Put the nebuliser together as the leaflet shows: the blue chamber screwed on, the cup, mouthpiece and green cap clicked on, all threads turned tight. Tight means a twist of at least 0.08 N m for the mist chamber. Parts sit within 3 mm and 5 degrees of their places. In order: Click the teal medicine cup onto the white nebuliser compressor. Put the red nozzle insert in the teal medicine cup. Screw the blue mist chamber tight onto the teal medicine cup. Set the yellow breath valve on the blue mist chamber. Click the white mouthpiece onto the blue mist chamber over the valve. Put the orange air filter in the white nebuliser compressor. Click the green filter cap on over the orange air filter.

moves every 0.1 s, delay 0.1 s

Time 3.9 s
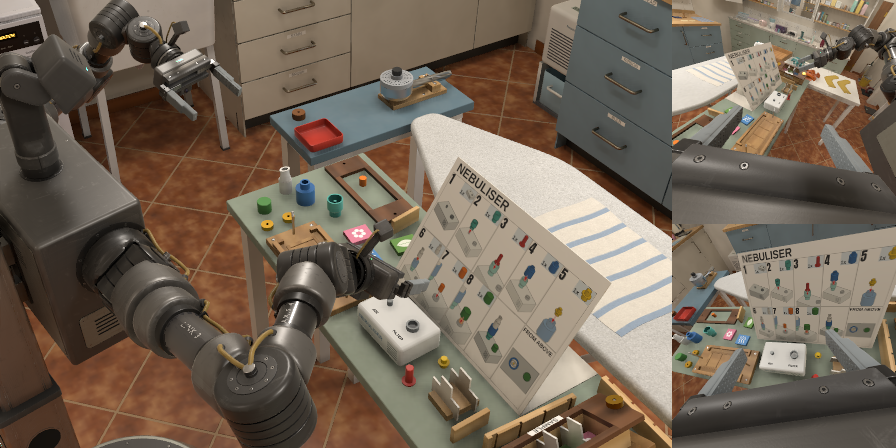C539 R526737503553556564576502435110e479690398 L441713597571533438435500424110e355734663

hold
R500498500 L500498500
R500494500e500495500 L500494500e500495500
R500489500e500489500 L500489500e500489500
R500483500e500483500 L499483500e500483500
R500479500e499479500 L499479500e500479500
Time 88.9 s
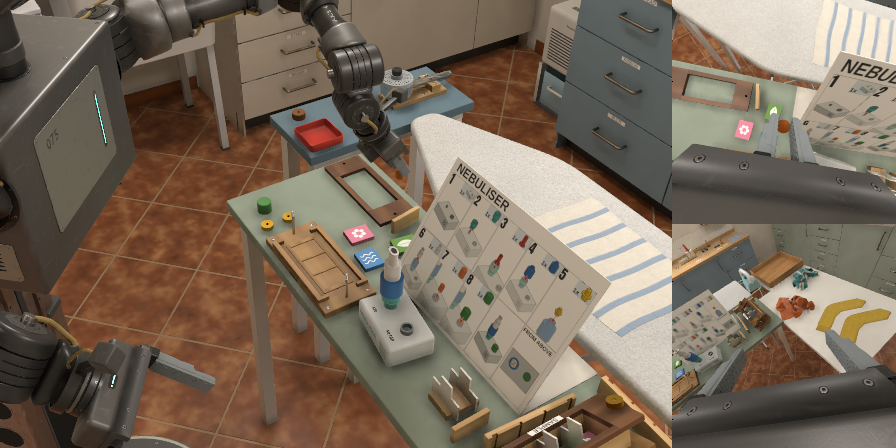C539 R463686385583556499497502400110e352640354 L534743579544586524548500412017e483655615

L502500441e519492442
L500500441500501501500e515491441
L499499441e511493442
L497500440499501500500e507493442
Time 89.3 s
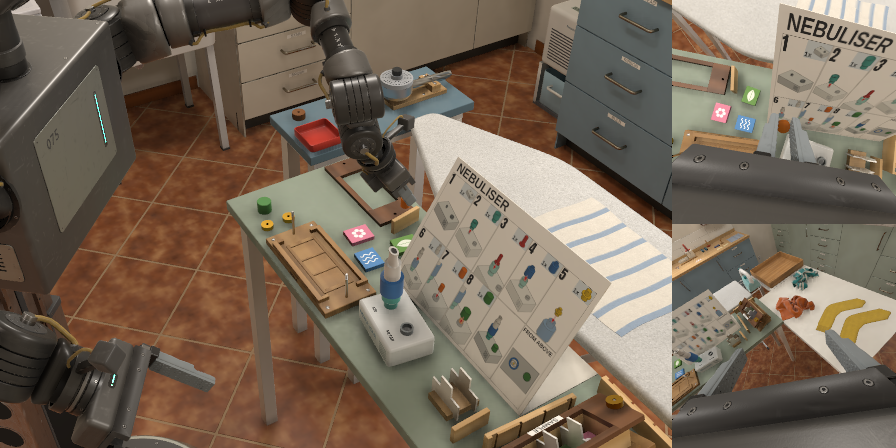C539 R463686385583556499497502400110e352640354 L535743555544586524547500412017e491651591

L496501442499501500500e503493441
L495503442500502500500
L494508444
L494521449500501500500
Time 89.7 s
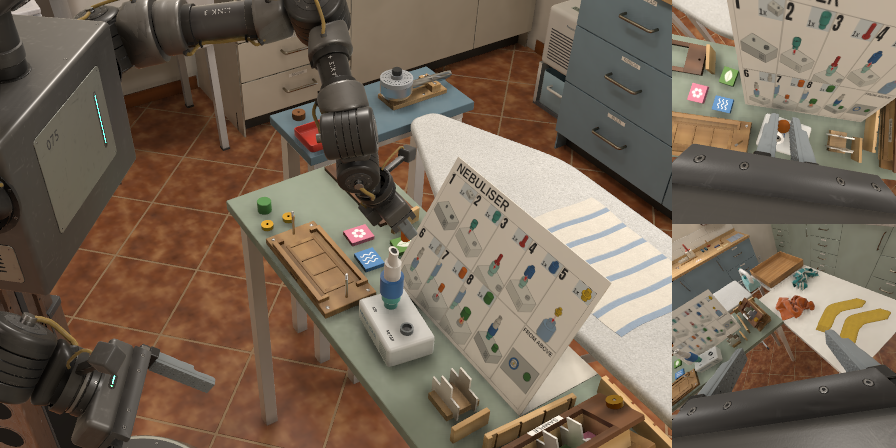C539 R463686385583556499497502400110e352640354 L533744531544587523545500411017e493649567

L495535458500502500500
L497547469
L498553480
L499553489499501499500
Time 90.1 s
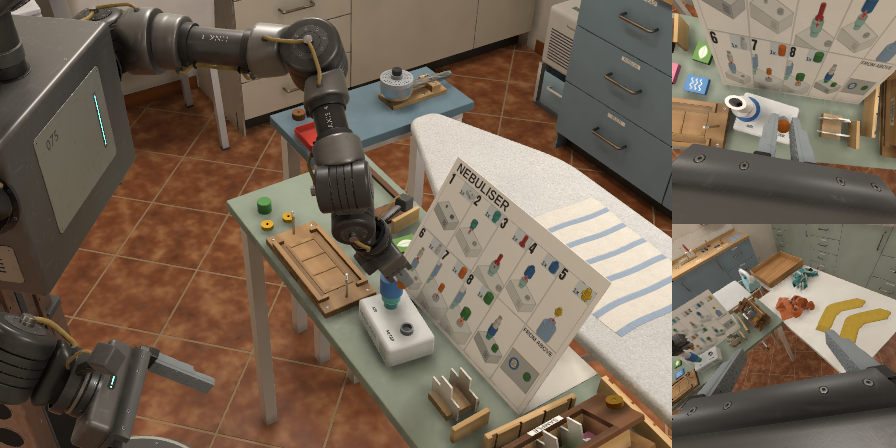C539 R463686385583556499497502400110e352640354 L531759515544587523544501410017e492661549

L499548495
L500535499
L500521501500501500500
L500511501
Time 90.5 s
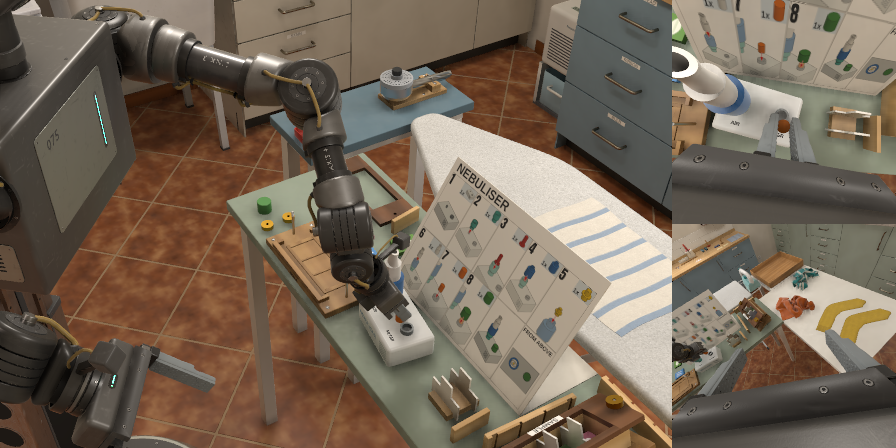C539 R463686385583556499498502400110e352640354 L531776513545586522543500410017e489676543

hold
hold
L500500501
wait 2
L500500500
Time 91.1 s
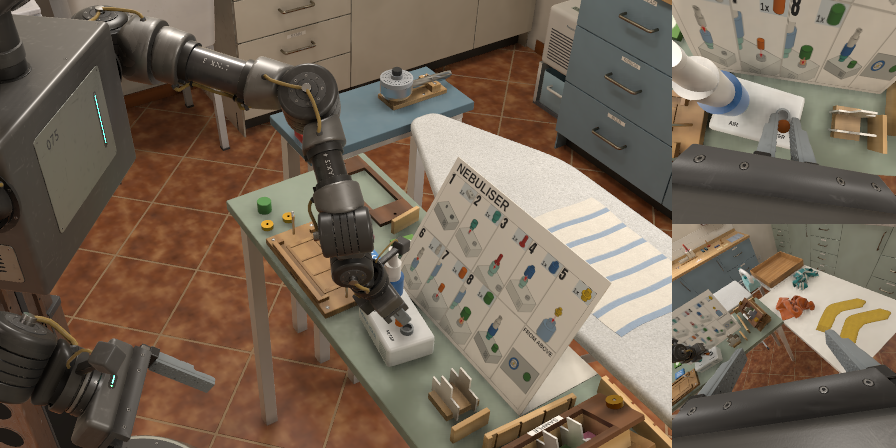C539 R463686385583556499498502400110e352640354 L531778513545587522543500409017e489678543

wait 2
L503501502
L506502503e500505505
L509504505e500509506
L509505505e500509506
L506507503
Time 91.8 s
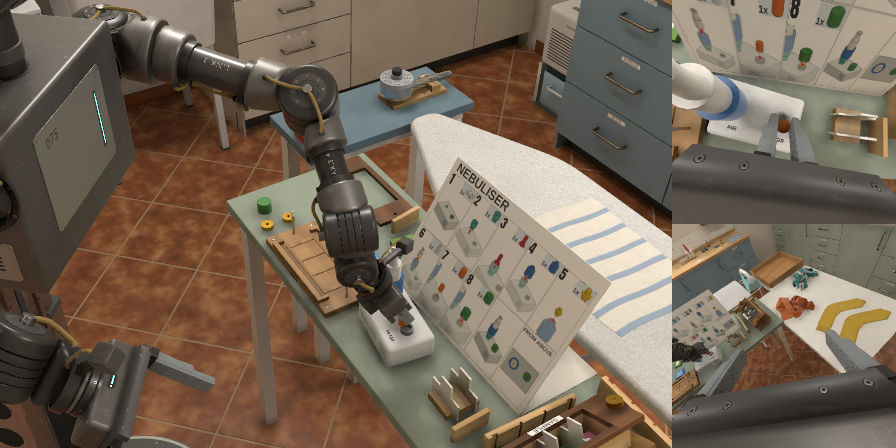C539 R463686385583556499498502400110e352640354 L533779515545587522543501410017e489681545

L503507501
L501506500
L499506500
L499506500
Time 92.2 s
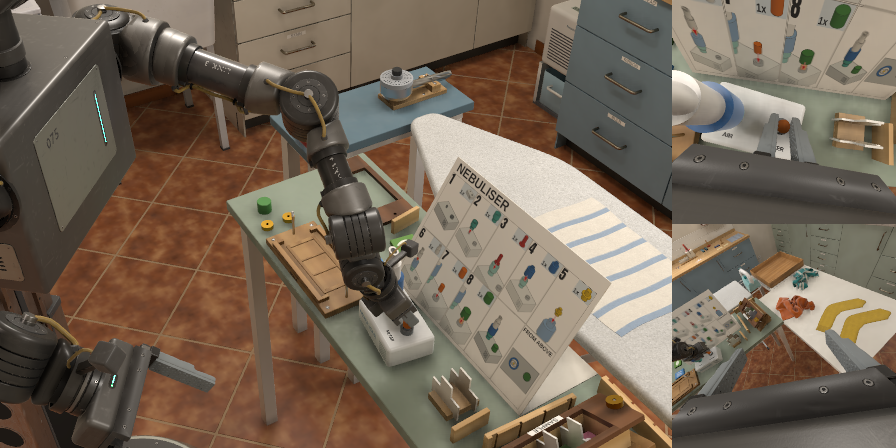C539 R463686385583556499498502400110e352640354 L535781515545587522543500410017e489683545

L500507500
L500506500
L500507500
L500507500
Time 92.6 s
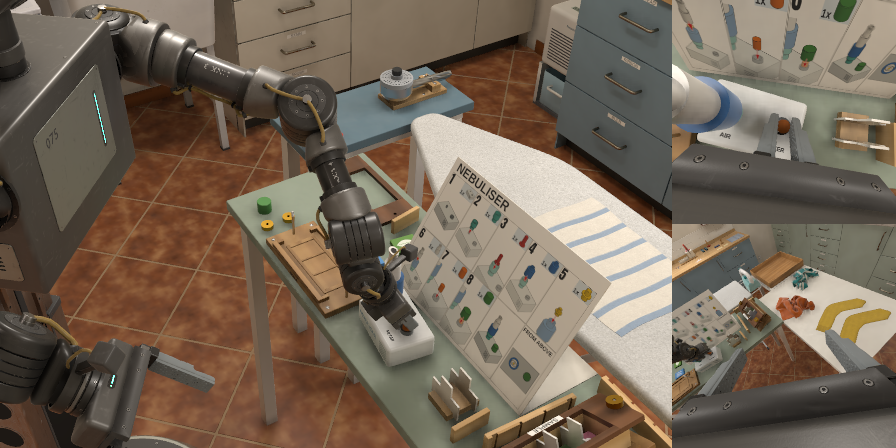C539 R463686385583556499498502400110e352640354 L535784515545586522543500409017e488684544

L500506501
hold
hold
L500502501
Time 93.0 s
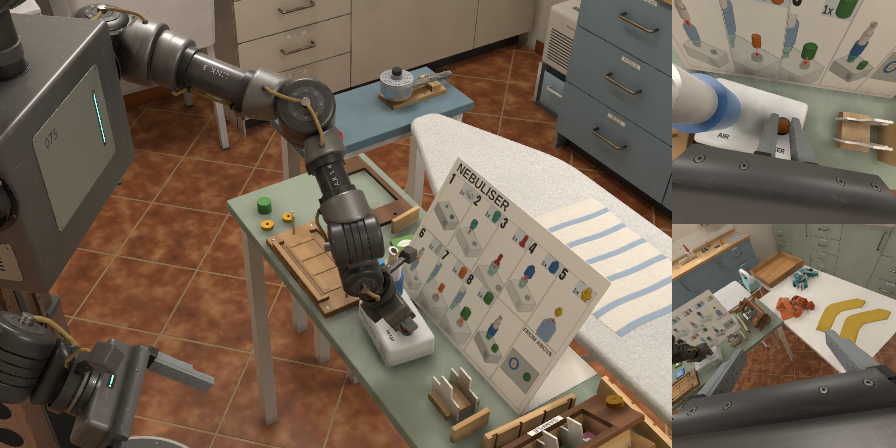C539 R463686385583556499498502400110e352640354 L535785515546586521542500409017e488685544

L500501501500500500519
hold
hold
hold
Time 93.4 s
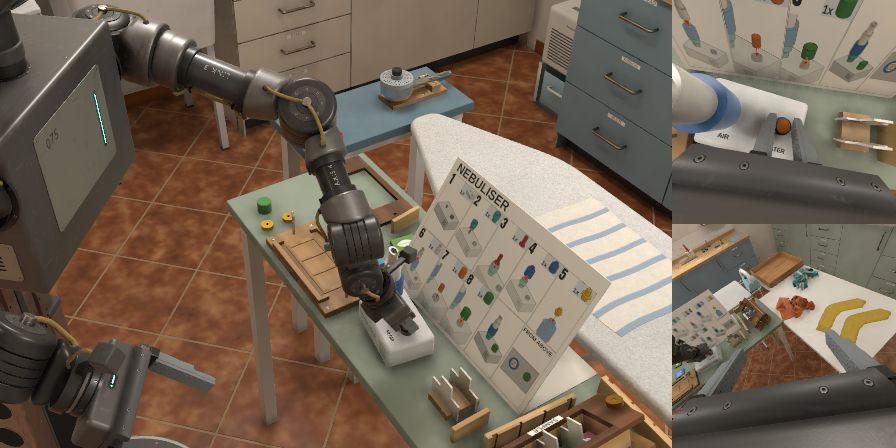C539 R463686385583556499498502400110e352640354 L535785515546586521542500409030e488685544

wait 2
L499499500
L499495499
L498489499
L496479498
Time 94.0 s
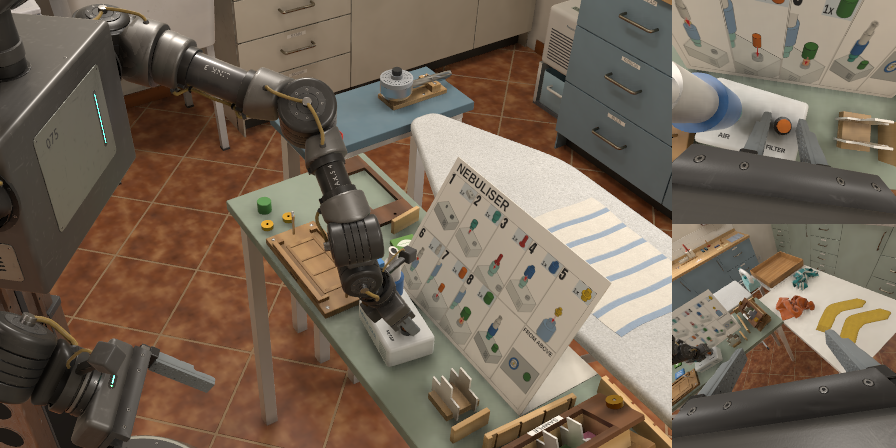C539 R463686385583556499498502400110e352640354 L534785515546586522542500409036e488685544

L495470498
L497466499
L499466500
L500475501
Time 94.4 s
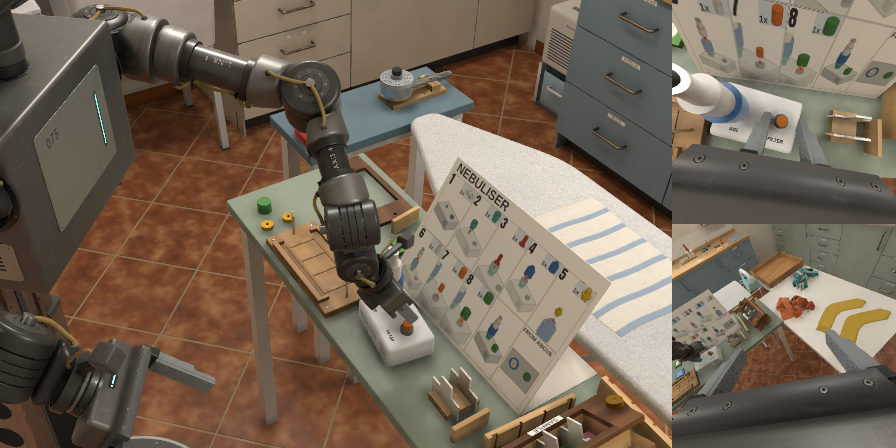C539 R463686385583556499498502400110e352640354 L533774514546586521542500409036e490677547

L500484500
L500493500
L500497500
hold
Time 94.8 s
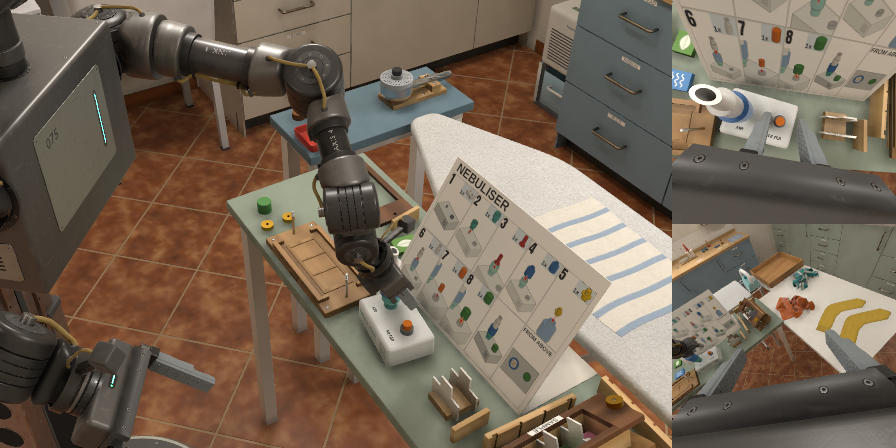C539 R463686385583556499498502400110e352640354 L533766514546586521542500409036e491672548

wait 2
L499500500500501501500
L495501499500504502500
L487501496500509504500
L478500492500516506500e503499514
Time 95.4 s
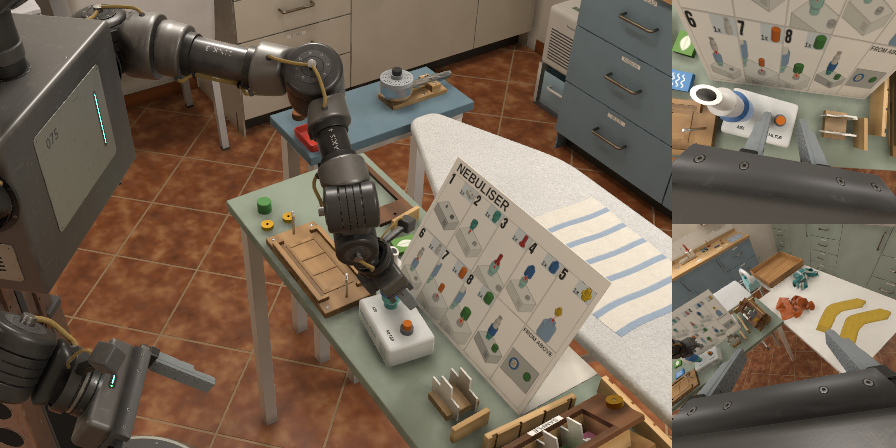C539 R463686385583556499498502400110e352640354 L532766514545587521540501409036e491672548

L470496489500523507500e504502522
L464492487500529507500e505503529
L461487486499533506500e505502533
L461481485497534504500e504499534
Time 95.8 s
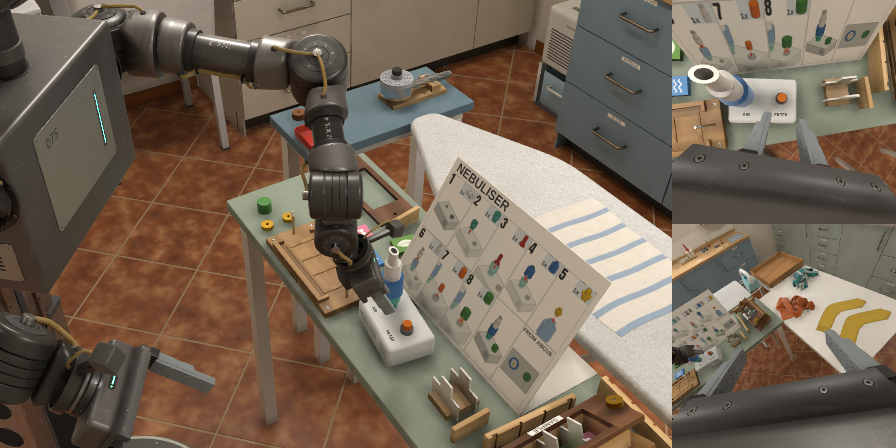C539 R463686385583556499498502400110e352640354 L521765510542591508512503401036e493672557

L464476487496533502500e502498533
L467474489496531499500e501500531
L473475492496526497500e500501527
L480480494497520497500e500501520
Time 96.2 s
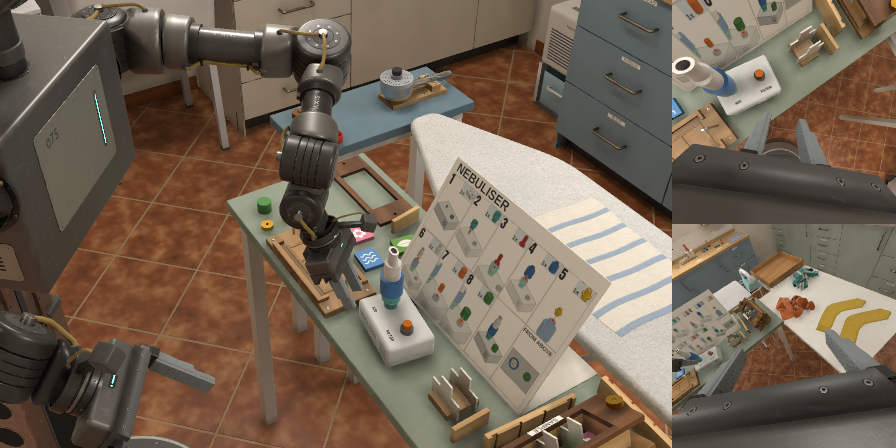C539 R463686385583556499498502400110e352640354 L506756504538591485466499406036e494671570

L488486497498513498500e499500513
L494494499499506499500
hold
hold
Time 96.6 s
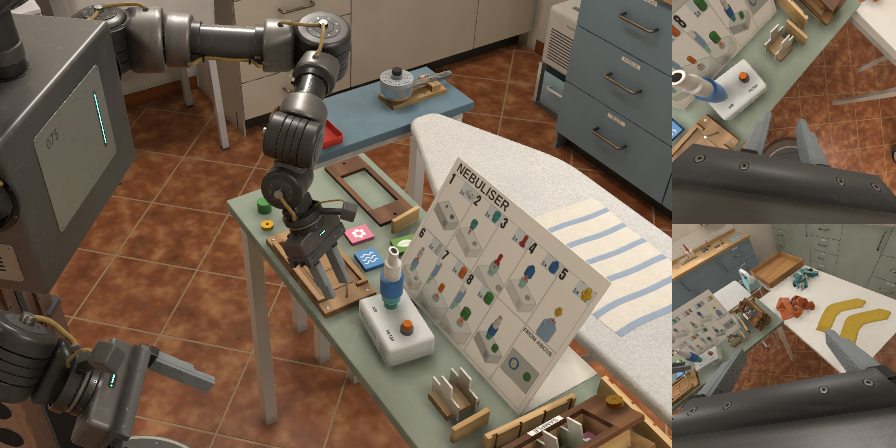C539 R463686385583556499498502400110e352640354 L500749503537589475447498415036e494671576

L500500499
hold
L500500502500500500517
L500501508500498500500e501492504
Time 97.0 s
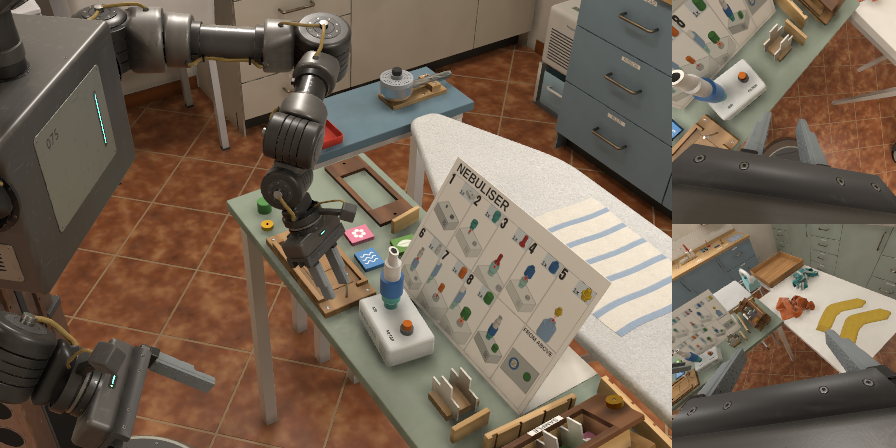C539 R463686385583556499498502400110e352640354 L500750503537589475447498415036e494671575

L500502518500496500500e500486509
L500503532500492500500
L499505545500489500500e497493528
Re500498501 L497508554501486500500e497490528
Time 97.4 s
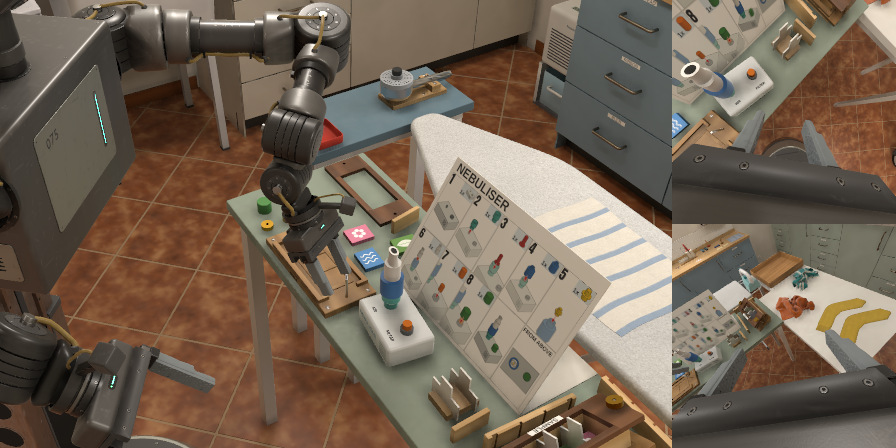C539 R463686385583556499498502400110e352640354 L500750509539589477452498412053e494668579

L495508557501485500500e495491529
L493509558501485500500e494497533
L491512558501484500500
L489512557501484500500e493500530
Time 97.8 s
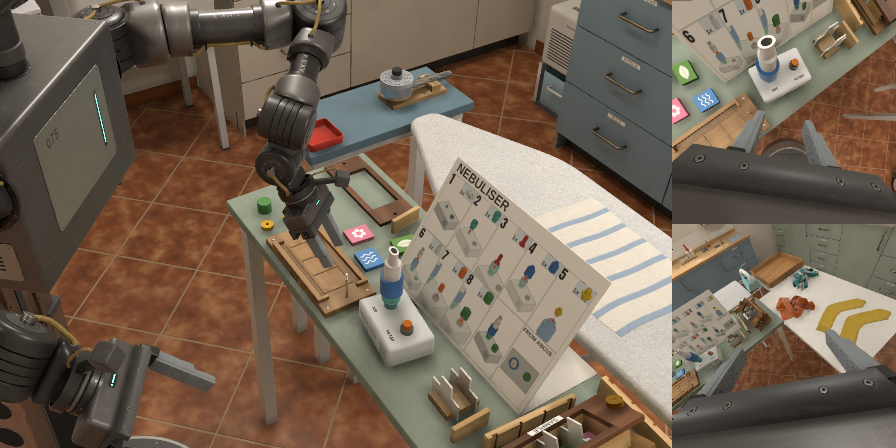C539 R463686385583556499498502400110e352640354 L498754532542589486471499404053e492665592

L487513557501484500500e491497526
L485514556501485500500e490501528
L483515555501484500500e489508529
L481516552500483500500e488510527
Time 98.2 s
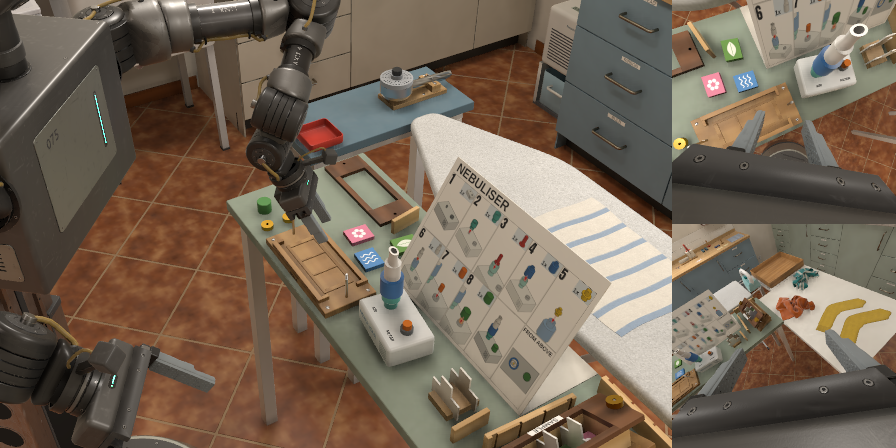C539 R463686385583556499498502400110e352640354 L493759555545589496493499400053e488666605

L480517551500482500500e487511523
L478518550501481500500e490514521
L476518549501481500500e488515519
L475518547501481500500e487515520
